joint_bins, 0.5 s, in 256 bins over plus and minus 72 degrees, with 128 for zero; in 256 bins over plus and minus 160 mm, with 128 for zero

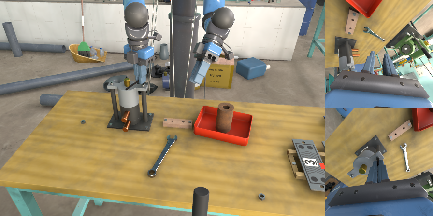R joints -33 50 44 0 -94 41, 604 123 206, 0 0 -100, 14 99 0, 5. L joints 21 4 113 23 -80 -72, 562 314 226, 65 -15 -74, 65 62 44, 26. Torso joints 831. Base. Camera 1307 555 662, -73 -36 -58, -43 90 -2

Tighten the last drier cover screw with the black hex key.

128 127 131 128 126 167 0 128 128 128 128 128 128 70 128 128 128 128
